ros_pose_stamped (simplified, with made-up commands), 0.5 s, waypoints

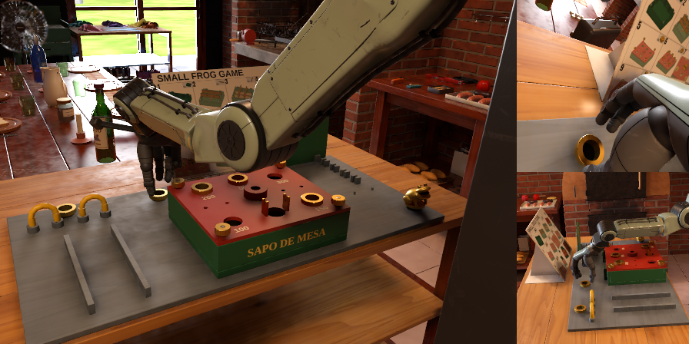R 744 243 59, 0 -1 -100, 90 -44 0, 58, tips 19 17 149, 30 95 150, 8 95 150, -13 48 80. Base. Camera -288 308 522, 88 -27 -39, -28 -96 3
pose: {position: {x: 0.7437, y: 0.2429, z: 0.0585}, orientation: {x: 0.850, y: 0.527, z: -0.002, w: 0.002}}
gripper: {position: 0.0583}
thumb: {thumb_x: 0.0191, thumb_y: 0.0174, thumb_z: 0.1488}
index: {index_x: 0.0302, index_y: 0.0945, index_z: 0.1498}
middle: {middle_x: 0.0081, middle_y: 0.0951, middle_z: 0.1501}
ring: {ring_x: -0.0132, ring_y: 0.0480, ring_z: 0.0796}
base: {forward: 0.0000, left: 0.0000, turn_left: 0.000}

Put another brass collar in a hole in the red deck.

pose: {position: {x: 0.7433, y: 0.2416, z: 0.0380}, orientation: {x: 0.850, y: 0.527, z: -0.002, w: 0.002}}
gripper: {position: 0.0417}
thumb: {thumb_x: 0.0192, thumb_y: 0.0261, thumb_z: 0.1489}
index: {index_x: 0.0302, index_y: 0.0865, index_z: 0.1498}
middle: {middle_x: 0.0081, middle_y: 0.0856, middle_z: 0.1500}
ring: {ring_x: -0.0133, ring_y: 0.0480, ring_z: 0.0797}
